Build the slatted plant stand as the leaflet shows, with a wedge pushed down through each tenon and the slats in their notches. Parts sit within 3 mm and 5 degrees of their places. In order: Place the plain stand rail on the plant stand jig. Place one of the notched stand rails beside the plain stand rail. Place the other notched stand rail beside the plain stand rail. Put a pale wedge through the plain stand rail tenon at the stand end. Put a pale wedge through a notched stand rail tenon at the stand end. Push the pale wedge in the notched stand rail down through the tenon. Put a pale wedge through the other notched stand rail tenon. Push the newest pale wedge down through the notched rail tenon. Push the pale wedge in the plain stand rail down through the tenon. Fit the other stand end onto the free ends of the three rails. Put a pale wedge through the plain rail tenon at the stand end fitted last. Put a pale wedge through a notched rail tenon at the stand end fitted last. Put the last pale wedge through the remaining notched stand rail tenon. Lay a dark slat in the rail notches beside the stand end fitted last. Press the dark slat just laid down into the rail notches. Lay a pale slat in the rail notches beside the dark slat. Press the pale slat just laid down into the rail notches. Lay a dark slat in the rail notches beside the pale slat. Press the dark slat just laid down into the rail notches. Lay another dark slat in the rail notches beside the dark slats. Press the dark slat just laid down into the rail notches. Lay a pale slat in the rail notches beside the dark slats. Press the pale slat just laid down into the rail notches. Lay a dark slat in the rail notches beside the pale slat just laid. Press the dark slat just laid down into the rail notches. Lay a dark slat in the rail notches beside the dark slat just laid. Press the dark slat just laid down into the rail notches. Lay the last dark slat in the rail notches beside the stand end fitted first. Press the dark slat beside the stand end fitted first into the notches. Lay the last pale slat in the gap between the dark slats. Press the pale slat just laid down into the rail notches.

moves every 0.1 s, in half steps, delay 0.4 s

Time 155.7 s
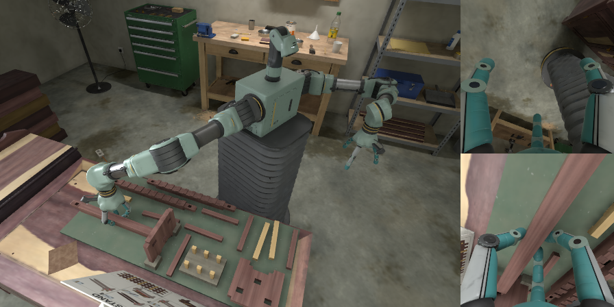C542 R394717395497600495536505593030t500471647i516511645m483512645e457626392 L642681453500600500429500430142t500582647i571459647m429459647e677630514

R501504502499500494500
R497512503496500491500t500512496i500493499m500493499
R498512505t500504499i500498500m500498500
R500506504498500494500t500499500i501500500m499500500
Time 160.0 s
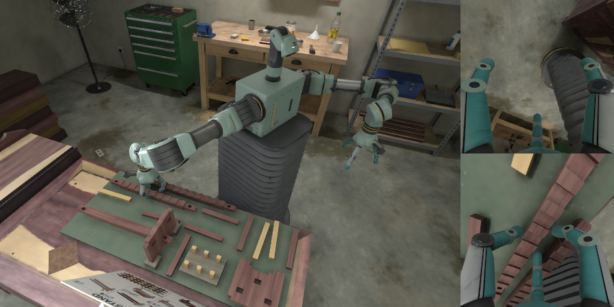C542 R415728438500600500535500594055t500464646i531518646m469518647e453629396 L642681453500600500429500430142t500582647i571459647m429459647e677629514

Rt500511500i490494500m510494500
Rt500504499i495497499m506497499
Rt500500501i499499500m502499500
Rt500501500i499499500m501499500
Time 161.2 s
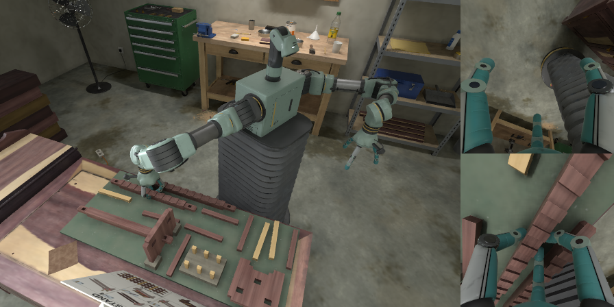C542 R415729438500600500535500594025t500472647i512512642m488512642e452630396 L642681453500600500429500430142t500582647i571459647m429459647e677629514

Ri503489499m497489499
Rt500515495i505490500m496489500
Rt500514495i506490500m494490500
Ri506491500m494491500
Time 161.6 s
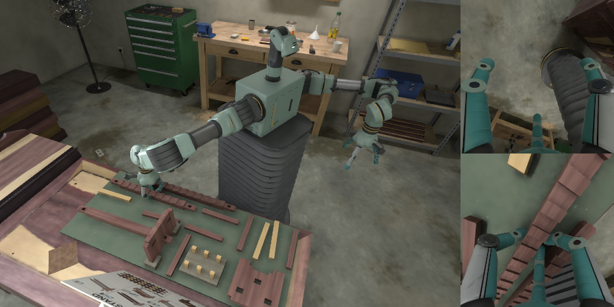C542 R415729439500600500535500594025t500472647i512512643m488512643e452630396 L642681453500600500429500430142t500582647i571459647m429459647e677629514

Rt500513495i506493500m494492500
R500500500
hold
Rt500515494i501490498m499490498
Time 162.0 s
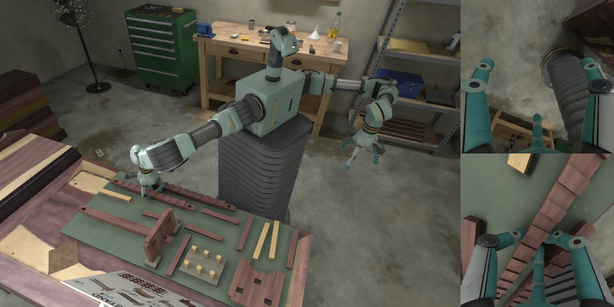C542 R415729439500600500535500594028t500471647i515511644m486511644e452630396 L642681453500600500429500430142t500582647i571459647m429459647e677629514

Rt500517493i499489497m500488497
Ri498488497m501487497
Rt500518493i497487497
R499488503m502486497
R499470503m501486497
R495442498i499487497m501487497
R489410490t500518493i500489497m500489497
R482386477t500517494i501490498m499490498
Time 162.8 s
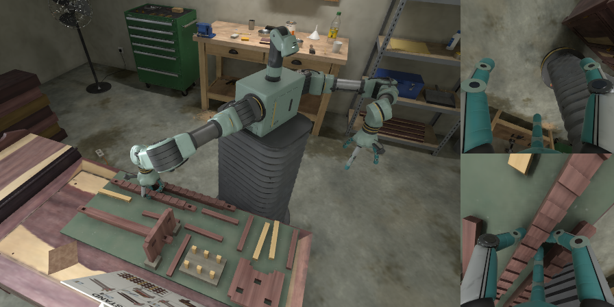C542 R415729438500600500535500594029t500471647i516512644m485512644e452630396 L642681453500600500429500430142t500582647i571459647m429459647e677629514

R474374465t500516494i501491498m498491498
R466370456
R461372449i502491499
R453380442
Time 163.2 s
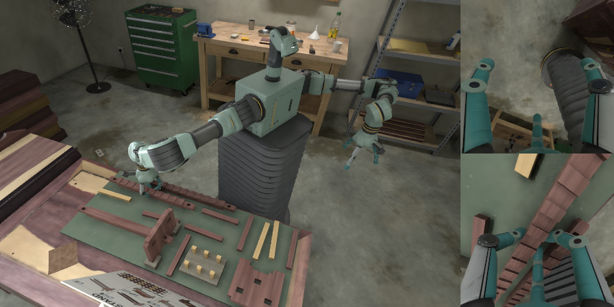C542 R414720437500600500535500594029t500470647i516511645m485511645e456625393 L642681453500600500429500430142t500582647i571459647m429459647e677629514

R446392434499500498500
R433408426i501490498
R423428418
R412448412
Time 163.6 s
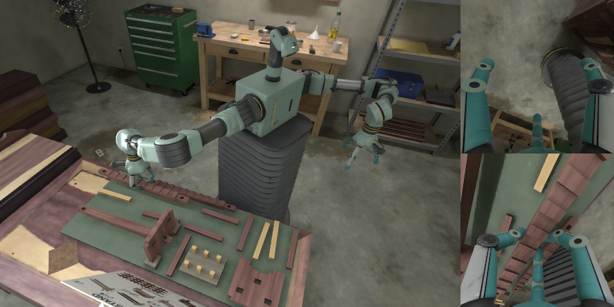C542 R409700429500600500535500594030t500470647i517511645m484511644e462618390 L642681453500600500429500430142t500582647i571459647m429459647e677629514

R406468408
R406486408
R408502409497500499500
R423520413
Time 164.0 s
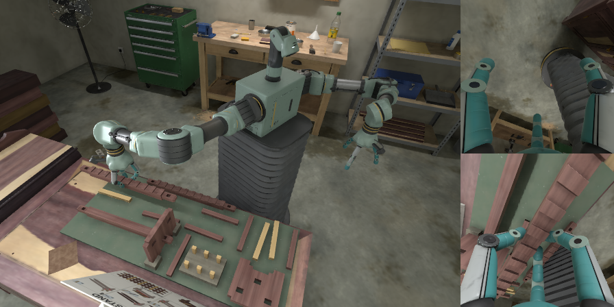C542 R398685417501600500535500594030t500470647i516511645m484511644e460616392 L642681453500600500429500430142t500582647i571459647m429459647e677629514

R440540421
R465562434
R485578450
R500582465
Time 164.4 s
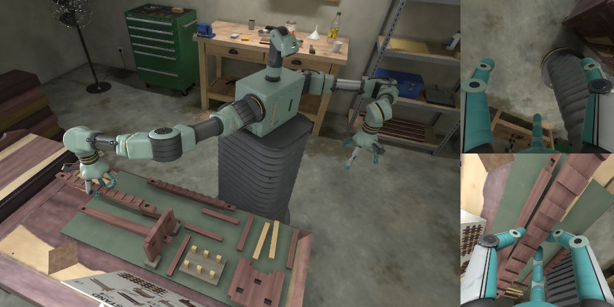C542 R382683401501600500535499594030t500470647i516511645m484511644e449623399 L642681453500600500429500430142t500582647i571459647m429459647e677630514

R510574478
R514560487
R512542493
R509524496
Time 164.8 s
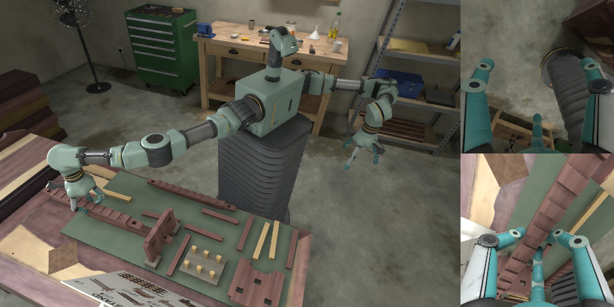C542 R376694390502600500535499594030t500470647i516511645m484511644e444634404 L642681453500600500429500430142t500582647i571459647m429459647e677630514

R504510500500498500500
hold
hold
hold
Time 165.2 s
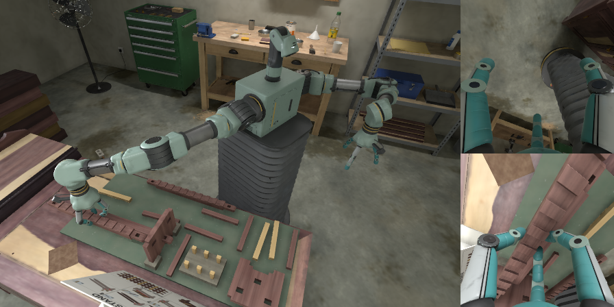C542 R378705387502600500535500594030t500470647i516511645m484511644e445634403 L642681453500600500429500430142t500582647i571459647m429459647e677630514

hold
hold
hold
R502494504
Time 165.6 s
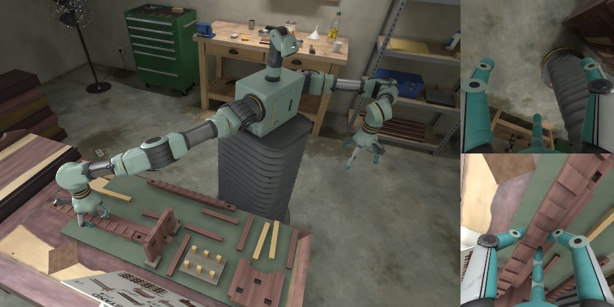C542 R379706387502600500535500594030t500470647i516511645m484511644e445634403 L642681453500600500429500430142t500582647i571459647m429459647e677630514

hold
R502492504
hold
hold
R500494504
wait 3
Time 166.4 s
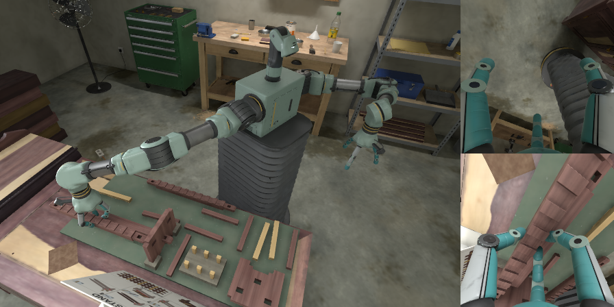C542 R379706387502600500535500594030t500470647i516511645m484511644e445634403 L642681453500600500429500430142t500582647i571459647m429459647e677630514

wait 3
R502494504498502501500
R505494502497502503500
R510494502495500504500e513478484
R513494501e516482482
R515494500
R514496498
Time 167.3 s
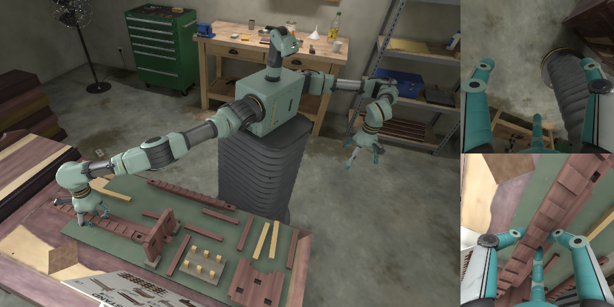C542 R379706387501600499535500594030t500470647i516511645m484511644e445633403 L642681453500600500429500430142t500582647i571459647m429459647e677630514

R513496499
R513494499
R511494500
R511494500
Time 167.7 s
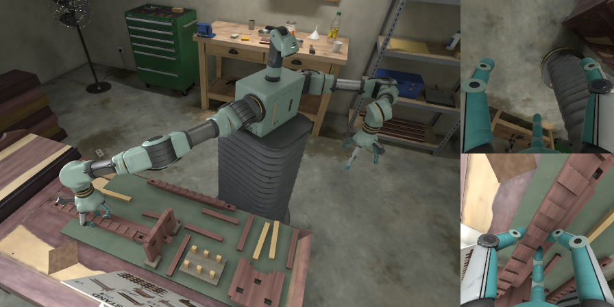C542 R381706387500600498535502594030t500470647i516511645m484511644e448630400 L642681453500600500429500430142t500582647i571459647m429459647e677630514

R511494500
hold
R503494501
hold
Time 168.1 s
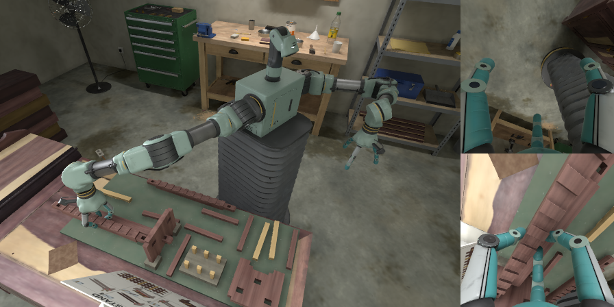C542 R383706386500600498535502594030t500470647i516511645m484511644e449628399 L642681453500600500429500430142t500582647i571459647m429459647e677630514

hold
hold
R514494498t500515495i492494496m508494496
R527494493
R542492486
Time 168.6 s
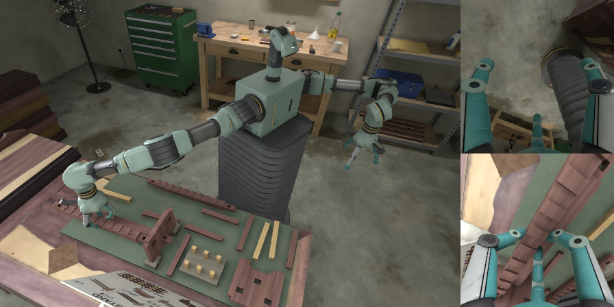C542 R383706386500600498535502594030t500470647i516511645m484511644e450627398 L642681453500600500429500430142t500582647i571459647m429459647e677630514

R546492485t500513496i496493497m504492497
R543494488t500512496i499493498m501493498
R534494492t500511497i501494499m499493499
Rt500510496i502494499m498494499
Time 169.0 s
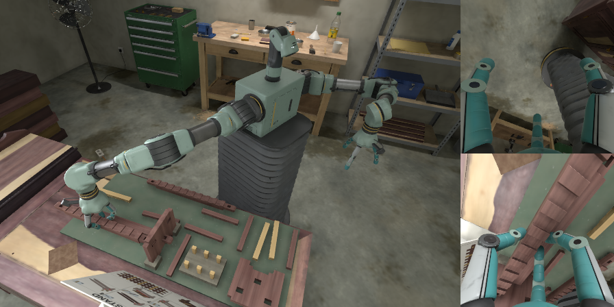C542 R387706384500600498535502594027t500471647i514512644m487512644e452624397 L642681453500600500429500430142t500582647i571459647m429459647e677630514

R509494501t500509497i501497500m499496500
R503500501498500496500i501497500m499497500
R502506504498500494500t500506498i501498500m499498500
Rt500502500i500499500m500499500
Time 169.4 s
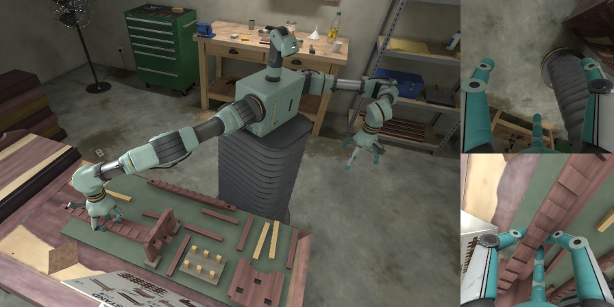C542 R393706382500600498535502594028t500471647i514512644m486512644e457620394 L642681453500600500429500430142t500582647i571459647m429459647e677630514

R500502504t500499500i501500500m500500499
Rt500498500i501500500m499500500
Rt500497500i503501500m497501500
Rt500496500i504502500m496502500
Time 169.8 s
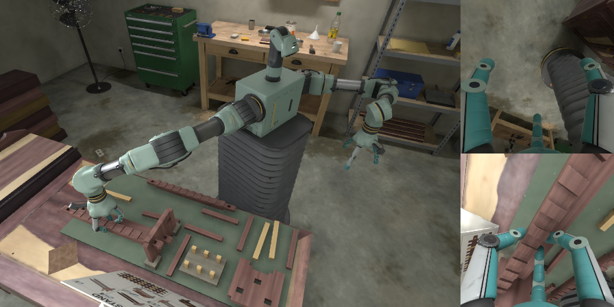C542 R393707382502600497535502594030t500470647i515513645m486513645e456621394 L642681453500600500429500430142t500582647i571459647m429459647e677630514

Rt500495499i510504501m489504501
Rt500498499i511503501m489503502
Rt500500499i509502501m490502502
Ri505501501
Rt500501500
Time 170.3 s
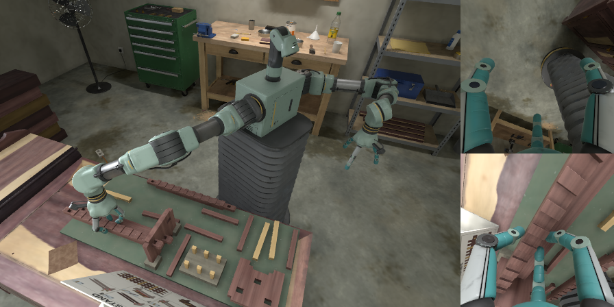C542 R393707382502600497535502594037t500466648i518515645m483515644e456621394 L642681453500600500429500430142t500582647i571459647m429459647e677630514

hold
Ri501500500m499500500
hold
hold
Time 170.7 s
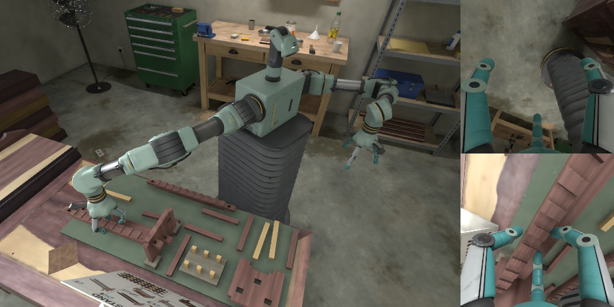C542 R393707382502600497535502594052t500465647i529517646m471517646e456621394 L642681453500600500429500430142t500582647i571459647m429459647e677630514

R501478502
R499460503
R499446503
R502448506
R512456517e514466498
R523464534
R543470564
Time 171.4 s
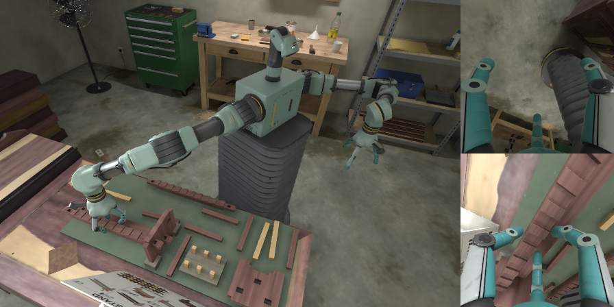C542 R393703382502600497535502594052t500465647i529517646m471517646e457619394 L642681453500600500429500430142t500582647i571459647m429459647e677630514

R559472592503500501500
R577472619
R589470631
R594470638503500501500
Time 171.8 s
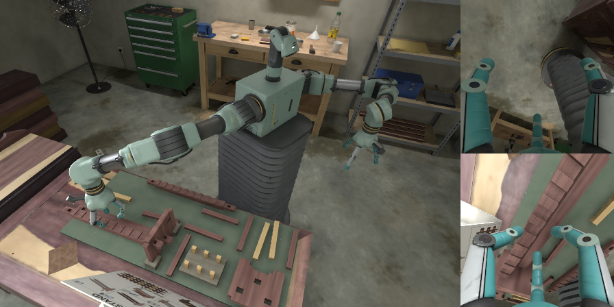C542 R395697385502600497535502594052t500465647i529517646m471517646e460612393 L642681453500600500429500430142t500582647i571459647m429459647e677630514

R594472638e540452498
R591476635e529462503
R586482629e518470505
R583486621503500501500
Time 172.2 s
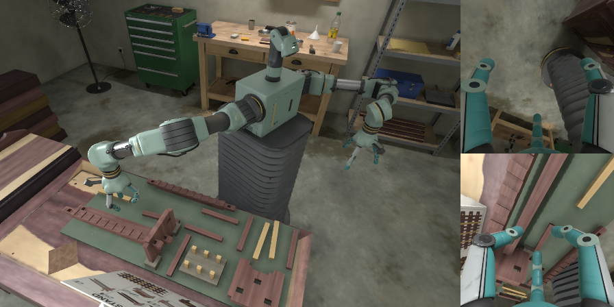C542 R408693404501600498535502594052t500465647i529517646m471517646e469603391 L642681453500600500429500430142t500582647i571459647m429459647e677630514

R578490615
R567492600
R554496581504500498500
R538498558
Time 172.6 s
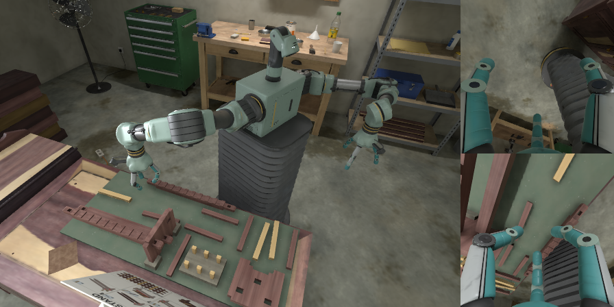C542 R422689425500600498535502594052t500465647i529517646m471517646e473597392 L642681454500600500429500430142t500582647i571459647m429459647e677630514

R526498539
R512498523
hold
hold
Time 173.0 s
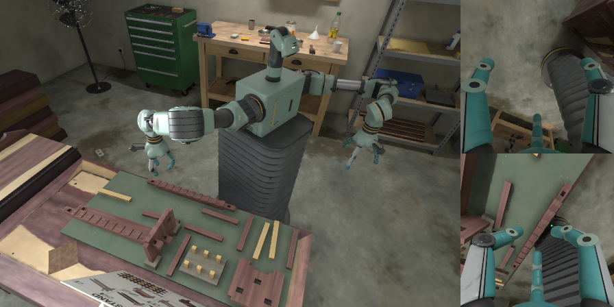C542 R433688441500600499535501594052t500465647i529517646m471517646e471598393 L642681453500600500429500430142t500582647i571459647m429459647e677630514

hold
hold
hold
hold
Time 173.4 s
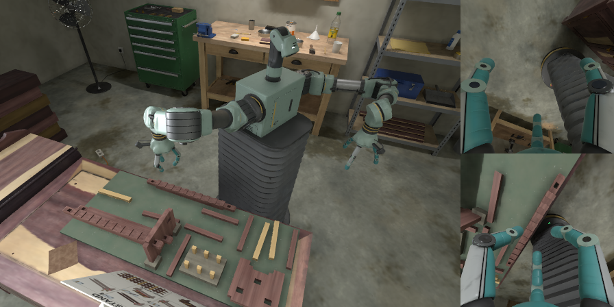C542 R435688445500600500535500594052t500465647i529517646m471517646e470598393 L642681453500600500429500430142t500582647i571459647m429459647e677630514

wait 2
B504502500
B514509500
B528518499
B539525499
B543527499
B540525499
B528518499
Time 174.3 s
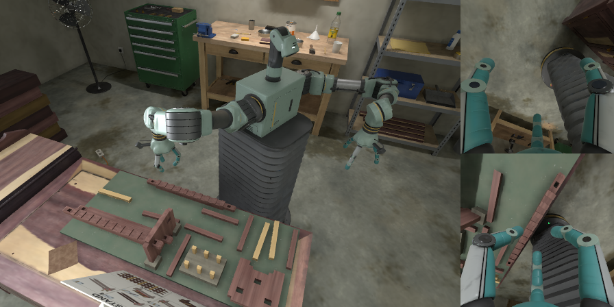C542 R438689444501600500535499594052t500465647i529517646m471517646e476598392 L644681453501600500429501430142t500582647i571459647m429459647e683630513

B513508500
hold
hold
hold
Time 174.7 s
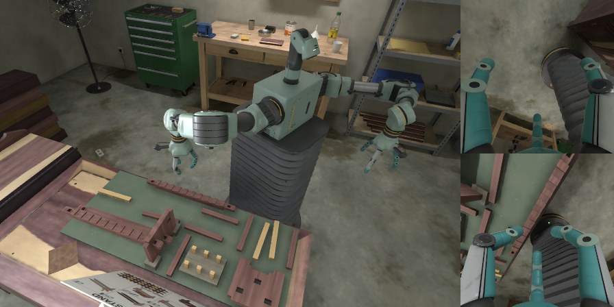C542 R459687439499600501535500594052t500465647i529517646m471517646e493598388 L666682448499600500429500430142t500582647i571459647m429459647e701630508

hold
hold
hold
hold
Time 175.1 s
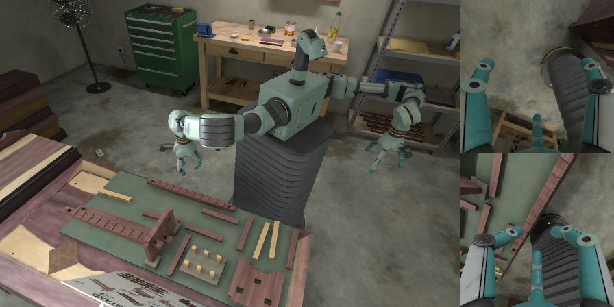C542 R457689440501600500535499594052t500465647i529517646m471517646e493599388 L664680448501600500429500430142t500582647i571459647m429459647e701629508

R493502505
hold
hold
hold
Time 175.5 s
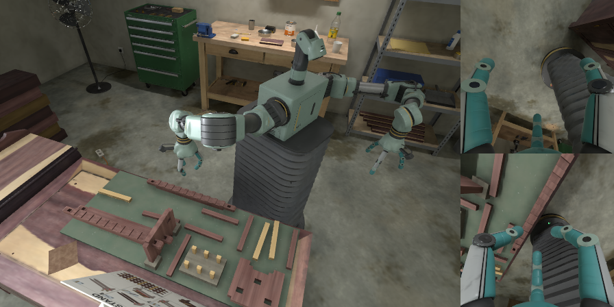C542 R460688439500600500535500594052t500465647i529517646m471517646e494598388 L667682447500600500429500430142t500582647i571459647m429459647e701630508

Rt500499500i501500500m499501500
R502484504i502501500m498501500
R499478503
R497488503
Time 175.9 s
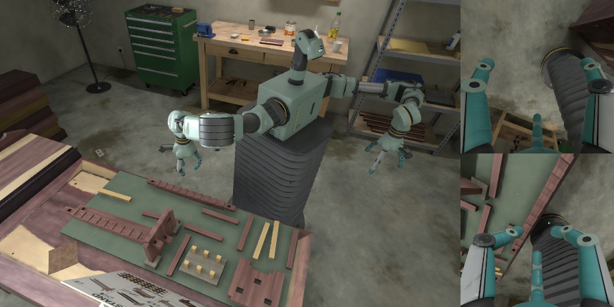C542 R459688439501600500535499594052t500465647i529517646m471517646e493598388 L666681448500600500429500430142t500582647i571459647m429459647e701630508

R497514503
R500556504
R500592504
R500622504
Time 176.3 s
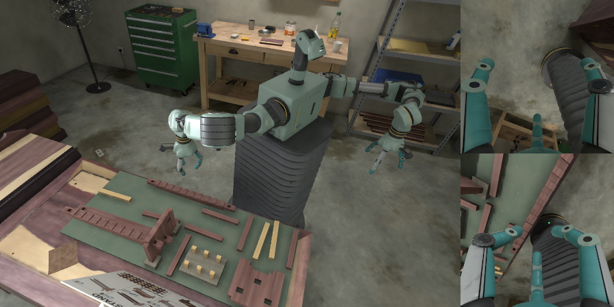C542 R459686439500600500535500594055t500465647i531518646m469518647e494597388 L666681448500600500429500430142t500582647i571459647m429459647e701630508

R499634503
R499622503
R502598504499500503500
R502566504
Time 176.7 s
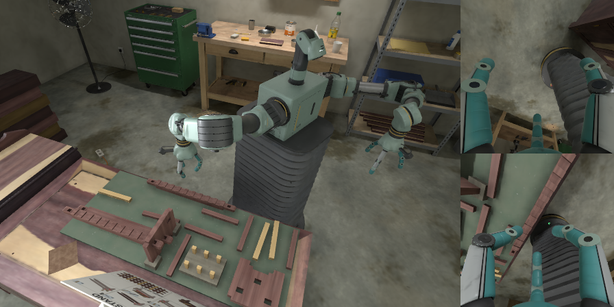C542 R459696440501600500535499594056t500464647i531518646m469518647e488604388 L666681448500600500429500430142t500582647i571459647m429459647e701630508

R502542504
R501520502
hold
hold
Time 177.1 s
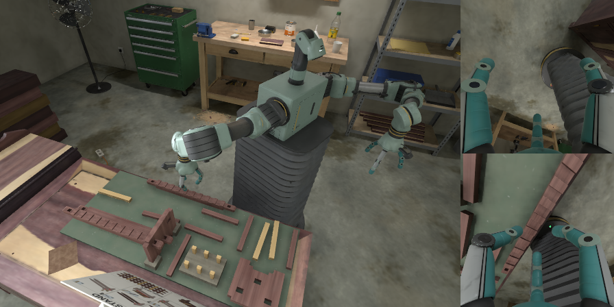C542 R459716440501600500535500594056t500464647i531518646m469518647e480614390 L666681448500600500429500430142t500582647i571459647m429459647e701630508

hold
R499512503
R499526503
R499538503
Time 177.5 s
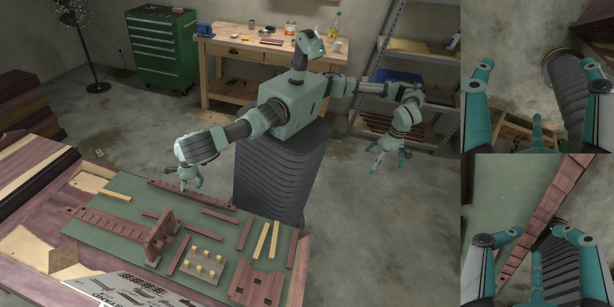C542 R459720440500600500535500594056t500464647i531518646m469518647e479616390 L666681448500600500429500430142t500582647i571459647m429459647e701630508

R499540503499502498500
R499534503
R501526502
R501514502
hold
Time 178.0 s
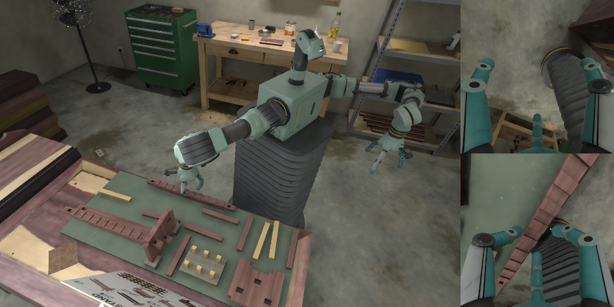C542 R459724440500600500535500594056t500464647i531518646m469518647e477620391 L666681448500600500429500430142t500582647i571459647m429459647e701630508

hold
Rt500505500i497498500m504498500
Rt500511500i490494500m510494500
Rt500504499i495497499m505497499
